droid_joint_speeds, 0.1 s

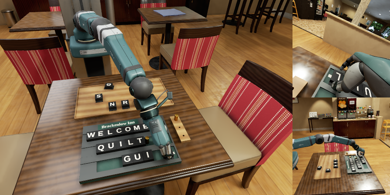R joints -12 76 35 28 28, 854 193 799, 6 30 -95, 98 -19 0, 28, tips 15 17 124, 15 77 125, 7 43 74. Torso joints 556. Camera 1182 -1 1328, -74 25 -62, 32 95 1

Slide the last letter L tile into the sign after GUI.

[0.00, 0.01, 0.01, -0.02, 0.00, 0.77, 0.000, 0.029, 0.000, 0.000, -0.022, 0.000, 0.000, 0.000, 0.000, 0.000]
